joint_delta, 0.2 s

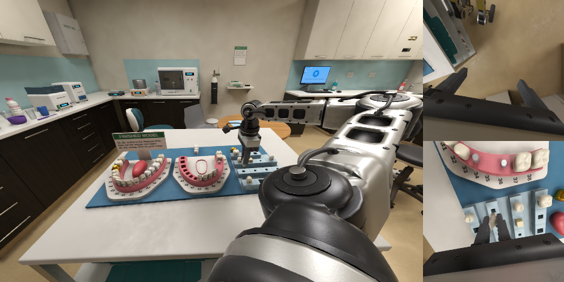R joints 66 118 -74 109 -82 81 -46, 224 -556 948, 2 -1 -100, 61 -79 2, 15. L joints -14 139 39 86 138 -104 26, 377 298 1241, 0 0 -100, 0 100 0, 110. Torso joints 387. Base. Head -58 28. Camera 88 -78 1288, 47 -75 -47, -85 -53 0

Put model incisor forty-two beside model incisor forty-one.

R491476577514511565582485 L499500500499500500500500 B500500500 E500500
